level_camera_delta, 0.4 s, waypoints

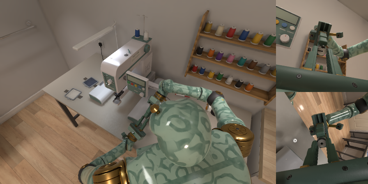R 50 730 475, -53 70 -47, -52 -71 -47, 19. L 34 754 459, 52 -72 46, 66 -1 -76, 22. Base. Camera 1014, -1 74 67, 100 1 0

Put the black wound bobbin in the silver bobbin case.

R502498501500500500515 L500501500500500500490 B500500500
